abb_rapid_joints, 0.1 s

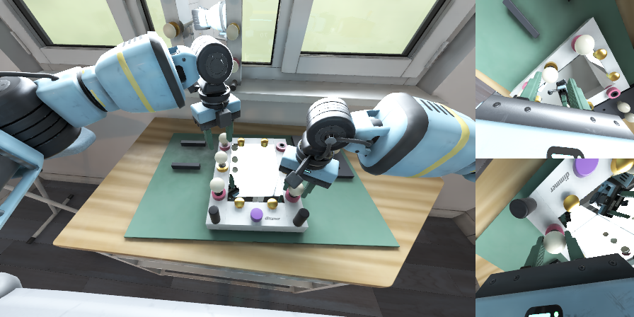R joints 121 37 -88 114 -90 92 -79, 457 -134 88, -1 0 -100, 40 92 0, 38. L joints 128 20 -86 83 94 -96 -80, 565 80 152, 0 0 -100, 60 -80 0, 50. Torso joints 319. Base. Camera 220 6 458, 67 5 -74, 7 -100 0
T_ROB_R: MoveAbsJ [121.5,36.9,-87.7,114.4,-90.1,91.9,-78.9], vmax, fine, tool0;
T_ROB_R: g_MoveTo 38.4;
T_ROB_L: MoveAbsJ [127.8,20.2,-85.6,82.7,93.8,-96.5,-80.0], vmax, fine, tool0;
T_ROB_L: g_MoveTo 50.4;
Set_torso [319.0];
Set_base [0.0,0.0,0.0];

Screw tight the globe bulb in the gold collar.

T_ROB_R: MoveAbsJ [121.0,36.9,-87.2,114.4,-90.4,92.5,-53.2], vmax, fine, tool0;
T_ROB_R: g_MoveTo 35.5;
T_ROB_L: MoveAbsJ [127.1,21.4,-85.6,86.8,93.7,-96.0,-73.1], vmax, fine, tool0;
Set_base [0.1,0.1,0.0];
